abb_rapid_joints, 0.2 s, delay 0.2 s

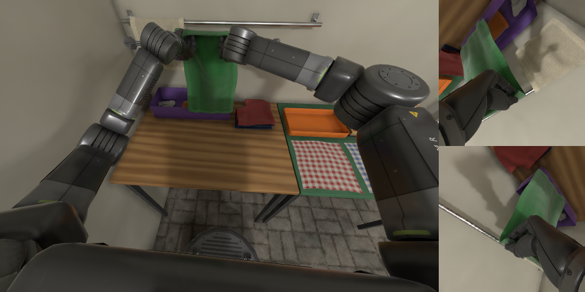R joints 96 10 -88 72 31 -57 -109, 719 14 1223, 95 15 29, 29 5 -96, 0, tips 16 38 125, 22 52 126, 4 53 126, -13 47 122, -27 49 109. L joints 64 23 -35 87 17 -67 -148, 715 201 1224, 95 -4 30, -30 2 95, 0, tips 15 -41 125, 23 -52 126, 2 -49 125, -13 -47 122, -27 -49 109. Torso joints 335. Base. Head 5 52. Camera 76 8 1418, 60 5 -80, 9 -100 0
T_ROB_R: MoveAbsJ [95.6,10.2,-87.5,71.8,30.7,-57.5,-109.2], vmax, fine, tool0;
T_ROB_R: g_MoveTo 0.0;
T_ROB_R: Set_thumb [16.1,37.8,125.2];
T_ROB_R: Set_index [21.7,51.7,126.1];
T_ROB_R: Set_middle [4.1,52.6,126.3];
T_ROB_R: Set_ring [-12.8,46.7,121.7];
T_ROB_R: Set_little [-27.2,48.9,109.3];
T_ROB_L: MoveAbsJ [64.1,22.8,-34.9,87.3,17.3,-67.4,-148.2], vmax, fine, tool0;
T_ROB_L: g_MoveTo 0.0;
T_ROB_L: Set_thumb [15.4,-41.1,124.7];
T_ROB_L: Set_index [22.6,-51.7,126.1];
T_ROB_L: Set_middle [2.0,-48.6,124.7];
T_ROB_L: Set_ring [-12.5,-47.2,122.0];
T_ROB_L: Set_little [-27.5,-49.3,109.3];
Set_torso [334.5];
Set_base [0.0,0.0,0.0];
Set_head [5.0,51.9];

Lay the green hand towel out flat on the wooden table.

T_ROB_R: MoveAbsJ [94.4,10.1,-87.9,71.2,30.1,-56.7,-108.9], vmax, fine, tool0;
T_ROB_R: Set_thumb [20.3,75.8,104.8];
T_ROB_R: Set_index [18.5,28.9,115.1];
T_ROB_R: Set_middle [4.9,40.0,119.4];
T_ROB_R: Set_ring [-12.7,47.3,121.6];
T_ROB_R: Set_little [-27.5,49.7,109.2];
T_ROB_L: MoveAbsJ [63.0,22.9,-35.5,86.9,17.1,-66.7,-148.0], vmax, fine, tool0;
T_ROB_L: Set_thumb [19.7,-77.0,105.8];
T_ROB_L: Set_index [18.4,-29.1,115.2];
T_ROB_L: Set_middle [4.7,-39.6,119.6];
T_ROB_L: Set_ring [-12.5,-48.0,122.0];
T_ROB_L: Set_little [-27.7,-50.0,109.3];
Set_base [0.1,0.0,0.0];
